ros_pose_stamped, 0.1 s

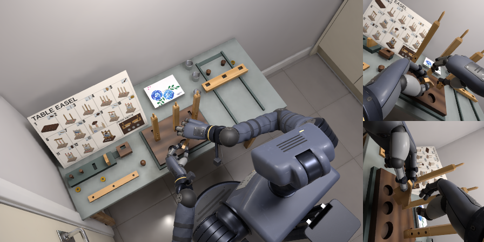R 441 -8 156, 54 -11 -84, 63 71 32, 25, tips 15 27 125, 24 67 125, 6 67 126, -10 40 66, -21 39 59. L 394 47 148, 35 -86 -37, -93 -37 -1, 7, tips 14 -35 124, 23 -57 125, 5 -56 125, -10 -43 56, -22 -42 51. Base. Camera 105 339 1405, 28 -27 -92, -67 -74 1
right_pose: {position: {x: 0.4409, y: -0.0078, z: 0.1562}, orientation: {x: 0.376, y: 0.881, z: 0.060, w: 0.280}}
right_gripper: {position: 0.0251}
right_thumb: {thumb_x: 0.0149, thumb_y: 0.0269, thumb_z: 0.1245}
right_index: {index_x: 0.0240, index_y: 0.0671, index_z: 0.1253}
right_middle: {middle_x: 0.0064, middle_y: 0.0670, middle_z: 0.1256}
right_ring: {ring_x: -0.0100, ring_y: 0.0404, ring_z: 0.0657}
right_little: {little_x: -0.0211, little_y: 0.0393, little_z: 0.0593}
left_pose: {position: {x: 0.3942, y: 0.0474, z: 0.1479}, orientation: {x: 0.684, y: -0.468, z: 0.467, w: 0.309}}
left_gripper: {position: 0.0066}
left_thumb: {thumb_x: 0.0144, thumb_y: -0.0347, thumb_z: 0.1243}
left_index: {index_x: 0.0230, index_y: -0.0566, index_z: 0.1253}
left_middle: {middle_x: 0.0053, middle_y: -0.0560, middle_z: 0.1251}
left_ring: {ring_x: -0.0099, ring_y: -0.0428, ring_z: 0.0555}
left_little: {little_x: -0.0220, little_y: -0.0422, little_z: 0.0508}
base: {forward: 0.0000, left: 0.0000, turn_left: 0.000}

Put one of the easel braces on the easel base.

right_pose: {position: {x: 0.4371, y: -0.0065, z: 0.1593}, orientation: {x: 0.417, y: 0.881, z: 0.065, w: 0.217}}
right_thumb: {thumb_x: 0.0150, thumb_y: 0.0266, thumb_z: 0.1246}
right_index: {index_x: 0.0240, index_y: 0.0670, index_z: 0.1253}
right_middle: {middle_x: 0.0064, middle_y: 0.0665, middle_z: 0.1252}
right_ring: {ring_x: -0.0100, ring_y: 0.0404, ring_z: 0.0654}
right_little: {little_x: -0.0208, little_y: 0.0393, little_z: 0.0595}
left_pose: {position: {x: 0.3946, y: 0.0478, z: 0.1481}, orientation: {x: 0.683, y: -0.468, z: 0.468, w: 0.308}}
left_gripper: {position: 0.0000}
left_thumb: {thumb_x: 0.0155, thumb_y: -0.0553, thumb_z: 0.1168}
left_index: {index_x: 0.0216, index_y: -0.0468, index_z: 0.1211}
left_middle: {middle_x: 0.0051, middle_y: -0.0435, middle_z: 0.1186}
left_ring: {ring_x: -0.0100, ring_y: -0.0430, ring_z: 0.0552}
left_little: {little_x: -0.0216, little_y: -0.0421, little_z: 0.0509}
